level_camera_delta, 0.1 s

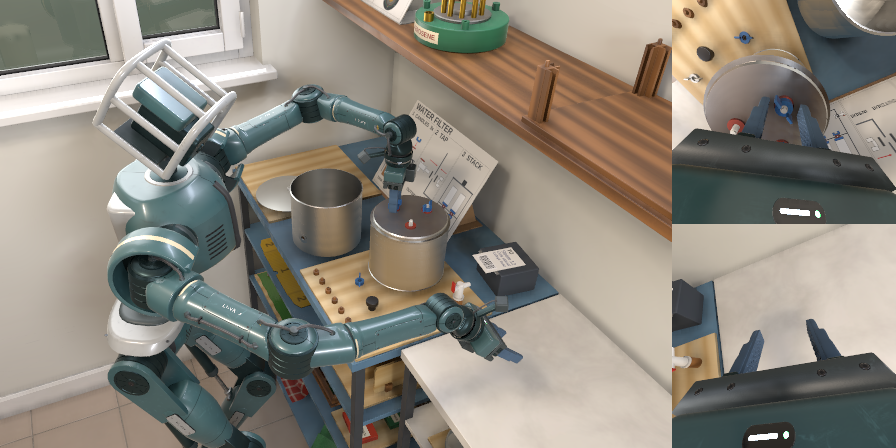R 360 974 909, 74 64 21, 27 0 -96, 60. L 153 901 1330, 0 100 0, 27 0 96, 40. Base. Camera 1108, 0 59 81, 100 0 0

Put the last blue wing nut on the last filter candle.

R500500500 L494484493501495499500
